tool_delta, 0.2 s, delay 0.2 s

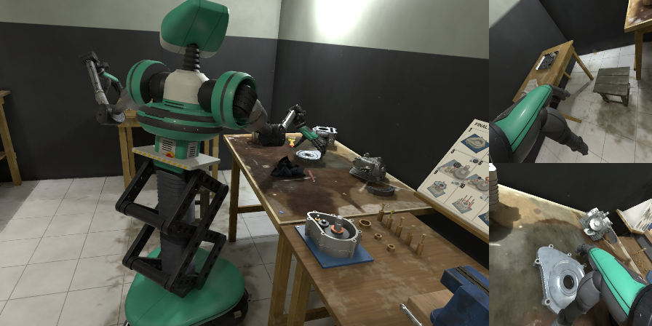R 371 547 1488, -1 100 1, 86 1 -51, 96, tips 16 -31 112, 21 125 112, 4 125 112, -12 126 108, -30 121 88. L -686 355 1649, 0 100 0, -50 0 -86, 96, tips 15 12 123, 21 -106 124, 4 -106 125, -13 -107 122, -28 -104 102. Base. Camera 581, 2 39 92, 100 -6 0

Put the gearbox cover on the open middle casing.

R500500522500500500500i500499500m500500501l500500501 L500500500 B500500500
